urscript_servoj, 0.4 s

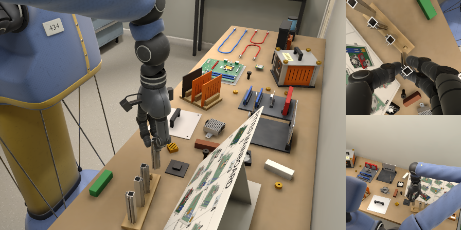R joints 125 43 -124 132 -67 12 34, 574 -223 149, 0 -1 -100, -76 65 -1, 5, tips 0 -13 176, 15 14 177, -15 14 178. Torso joints 648. Base. Camera 836 -772 662, -30 76 -57, 93 37 1
servoj([2.1795, 0.7500, -2.1682, 2.3058, -1.1778, 0.2132, 0.6000])
rq_move(247)
set_thumb([0.000, -0.013, 0.176])
set_index([0.015, 0.014, 0.177])
set_middle([-0.015, 0.014, 0.178])
set_torso([0.648])
set_base([0.000, 0.000, 0.0000])

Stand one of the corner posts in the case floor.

servoj([2.1571, 0.6094, -2.1149, 2.1668, -1.1626, 0.2829, 0.8786])
rq_move(255)
set_thumb([0.000, -0.004, 0.171])
set_index([0.015, 0.007, 0.174])
set_middle([-0.015, 0.005, 0.174])
set_base([0.000, 0.000, -0.0002])
